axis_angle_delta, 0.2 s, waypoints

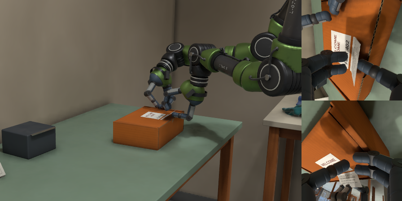R 594 -59 84, -17 42 -89, -52 -81 -28, 5, tips 0 -12 129, 12 10 131, -12 11 131. L 526 5 90, 70 6 -71, -70 -6 -71, 14, tips 0 16 130, 12 -15 130, -12 -15 131. Base. Camera -36 1316 455, 42 -88 -22, -90 -44 3

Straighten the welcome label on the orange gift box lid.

right position: -0.1 0.2 -0.6; rotation: 0.94 0.07 0.34 0.9; gripper: 0.7; thumb: 0.0 0.0 0.0; index: 0.0 0.3 0.2; middle: 0.0 0.0 0.0
left position: 0.1 0.0 -0.1; rotation: -0.37 0.67 -0.65 0.2; gripper: 1.4; thumb: 0.0 -0.1 -0.1; index: 0.0 -0.1 0.0; middle: 0.0 0.0 0.0
base: 0.0 0.0 0.0
